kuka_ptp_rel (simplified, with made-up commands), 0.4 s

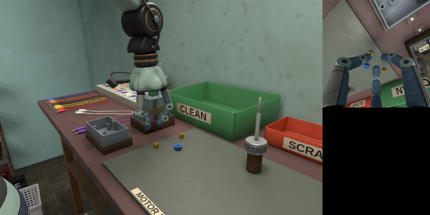R joints -7 21 122 -5 29 -15, 395 45 77, 2 -2 -100, 89 45 0, 26, tips 0 -21 146, 18 10 146, -18 10 146. Torso joints 288. Base. Camera 93 -427 300, 55 77 -31, 80 -59 -5

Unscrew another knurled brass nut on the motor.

PTP_REL {A1 -10.66, A2 -3.06, A3 -5.01, A4 -8.84, A5 7.30, A6 59.94}
GRIP(26.3)
